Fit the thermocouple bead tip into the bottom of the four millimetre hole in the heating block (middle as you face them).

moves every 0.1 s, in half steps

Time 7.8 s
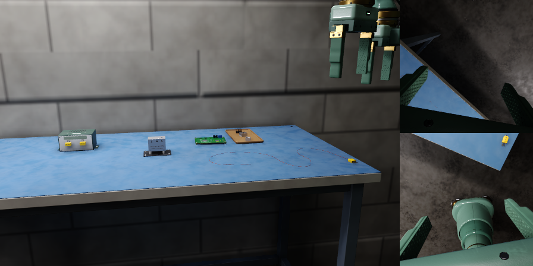C515 R608523458500600500573500568110e678487457 L575515423500600500427500432110e563475352

hold
hold
B502501498
B504503496
R500500500 L500500500 B506504493
B508505491
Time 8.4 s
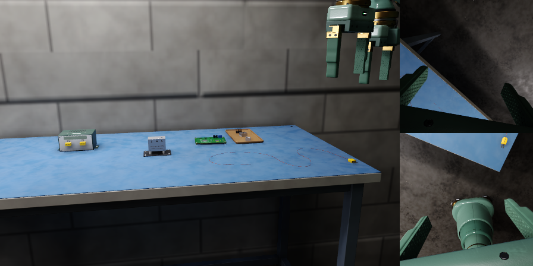C515 R607523460500600500574500567110e678487458 L574515425500600500426500433110e561475354

B511507489
B513508487
B514509485
B516510484
B517511482
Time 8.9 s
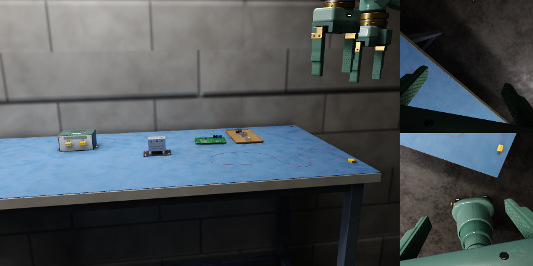C515 R605523467500600500578500563110e675487461 L570515434500600500423500437110e554475363

B519512480
B521513478
B522514477
B523515476
B524515475
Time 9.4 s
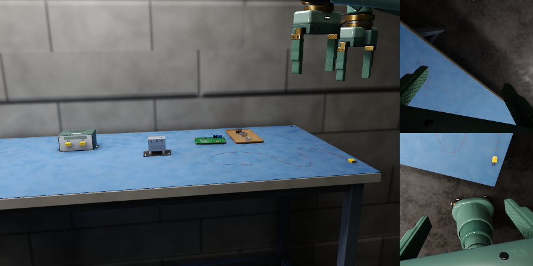C515 R602523477500600500582500557110e672487467 L565515447500600500418500442110e543475379

B525515474
B526516473
B527517472
B527517472
B527517472
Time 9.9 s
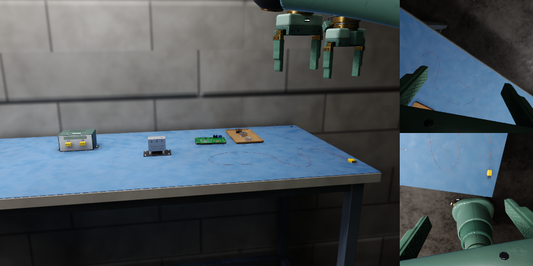C515 R600523493500600500588500548110e668487474 L560515467500600500413500452110e532475400

B527517472
B527517472
B527516472
B527516472
B526516473
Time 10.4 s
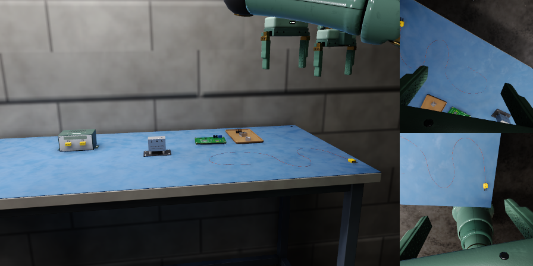C515 R600523508500600500592500539110e666487483 L557515486500600501408500461110e522475422

B525516474
B524515475
B523514476
B522513478
B520513480
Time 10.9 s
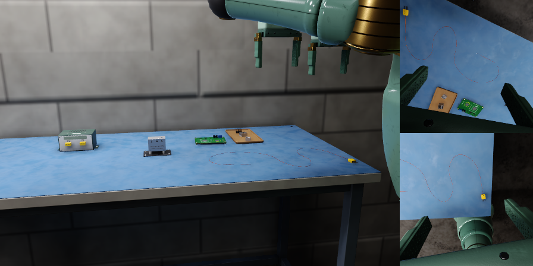C515 R600523521500600500595500531110e664487490 L556515503500600500405500469110e515475442

B519512480
B517511482
B515510484
B513508486
B511507488
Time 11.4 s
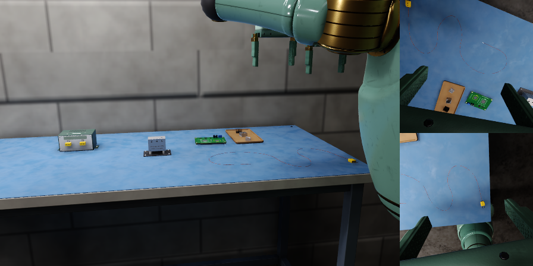C515 R601523530500600500597500525110e663487495 L556515514500600500403500474110e512475457

B509506490
B508505492
B506504494
hold
B501501499
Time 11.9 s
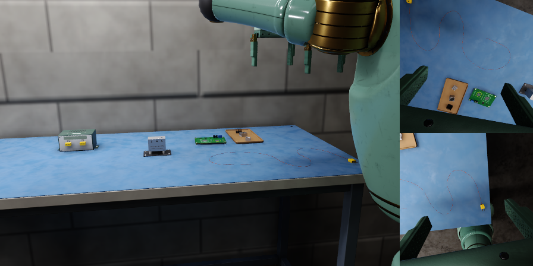C515 R602523533500600500597500523110e663487497 L556516518500600500403500476110e511475463

hold
hold
hold
L487512492500514500460
L471528484500528500460
